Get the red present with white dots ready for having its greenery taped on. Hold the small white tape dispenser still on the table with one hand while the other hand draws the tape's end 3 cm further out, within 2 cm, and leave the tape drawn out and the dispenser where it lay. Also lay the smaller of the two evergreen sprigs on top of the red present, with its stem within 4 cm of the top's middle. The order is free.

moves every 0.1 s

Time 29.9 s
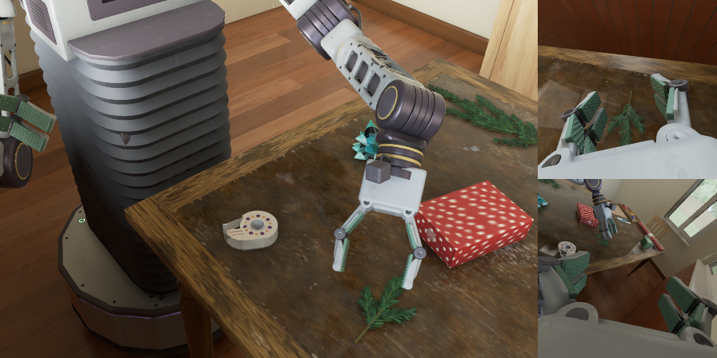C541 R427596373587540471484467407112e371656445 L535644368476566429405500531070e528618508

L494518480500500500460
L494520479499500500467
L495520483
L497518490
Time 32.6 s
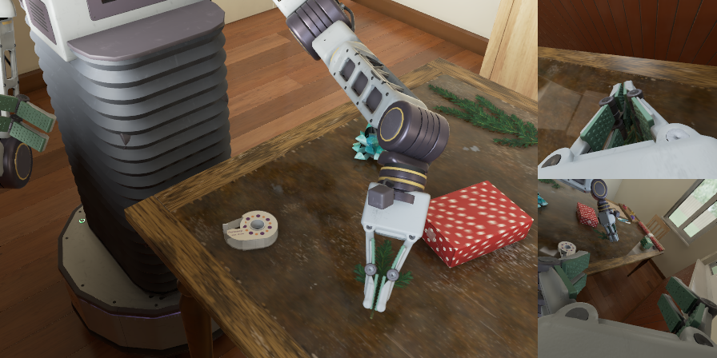C541 R427596373587540471484467407112e371656445 L536645362477566428405501531003e524613500

L528472528500502501500
L533481533500503501500
L537489536500503501500
L537495538500503500500
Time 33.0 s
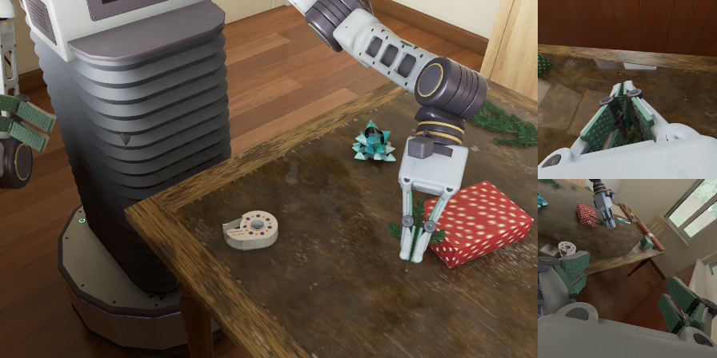C541 R427596373587540471484467407112e371656445 L550636375474566429406500534003e533614510

L538498538500503500500
L538498538500503500500e516498521
L537498538500504500500e515496520
L537497537e514495518
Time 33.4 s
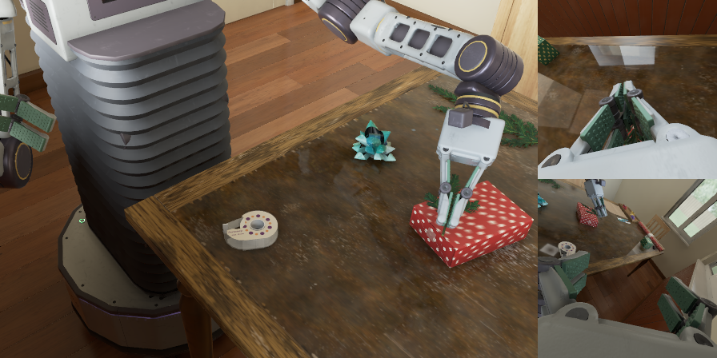C541 R427596373587540471484467407112e371656445 L566636391471566430408501539003e541615521

L534498534500503501500
L531497531500503501500
L522498523
L513498514
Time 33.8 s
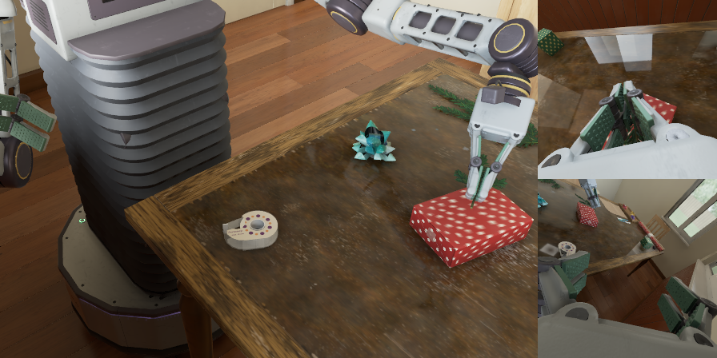C541 R427596373587540471484467407112e371656445 L580635404468565431409500542003e545614528

L504498506
L501498503
hold
hold
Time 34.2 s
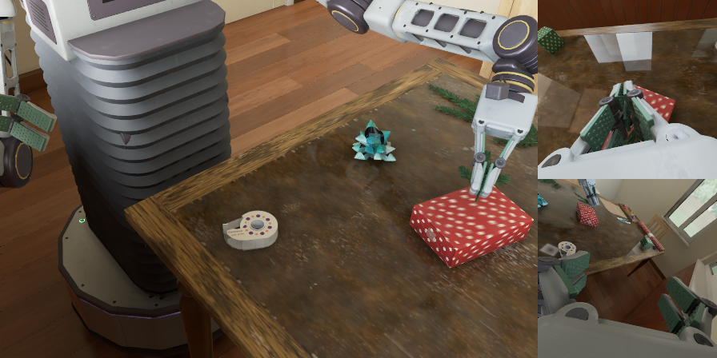C541 R427596373587540471484467407112e371656445 L581635405468566431409500542003e545614529

L499499501500501500500
hold
L500500500
L500504500
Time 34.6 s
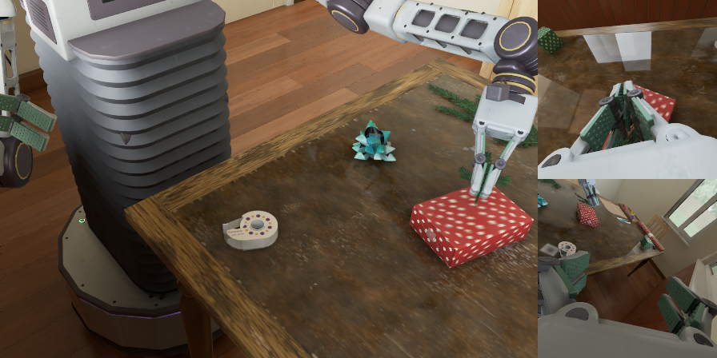C541 R427596373587540471484467407112e371656445 L581636405468566432409500543003e545613528

L499511500
L499518500
L499519500
L499516501
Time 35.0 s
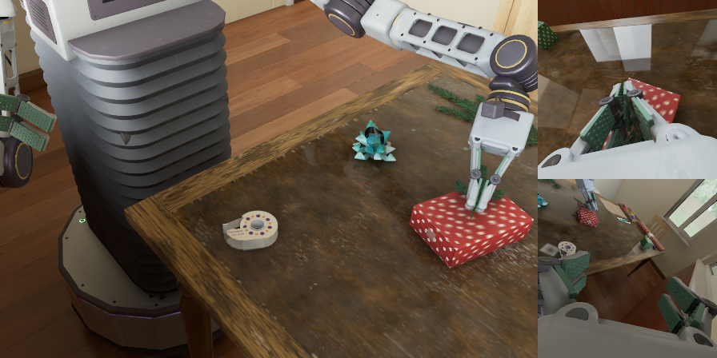C541 R427596373587540471484467407112e371656445 L581644405468566432409499543003e544616527

L500511501
L500508501
L499505501
hold
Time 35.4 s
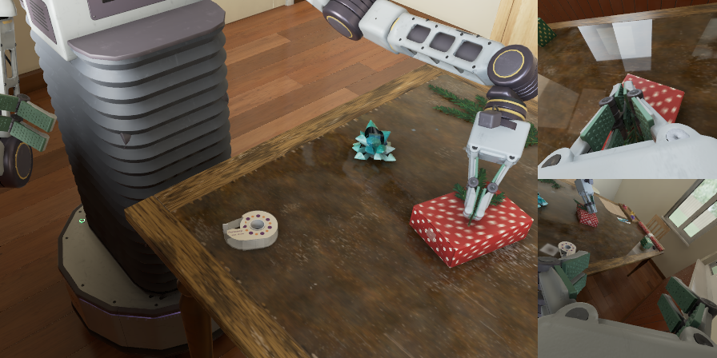C541 R427596373587540471484467407112e371656445 L581647405468566432409500542003e543617527

hold
L499500501500500500516
hold
hold
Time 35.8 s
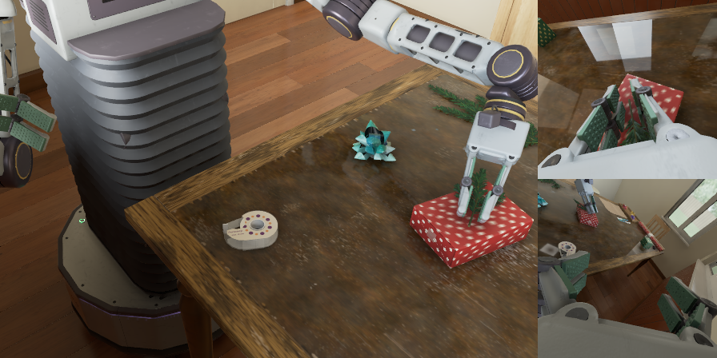C541 R427596373587540471484467407112e371656445 L581647405468566432409500542022e543617527

hold
R502500502499499500468 L500497502
R505503505499499501500 L501492503
R511509510498497502500 L502482505
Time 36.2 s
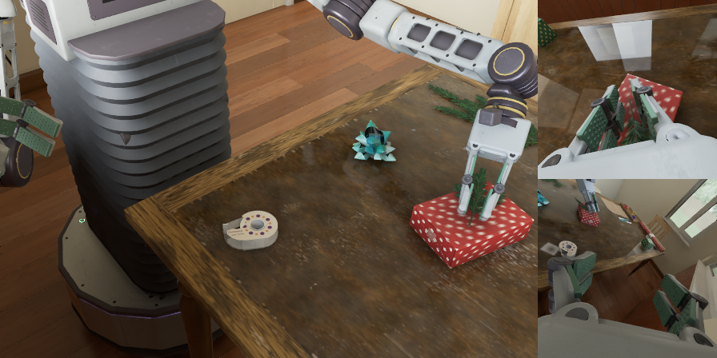C541 R428597374587541472486466407090e371656446 L582645405468566432409500542022e543617528

R519515515496495504500 L502472507
R525521520494494505500 L495469509500501500538
R529525523493493506500 L483473509500504500500
R531527524493492506500 L470483509501507499500e503502509
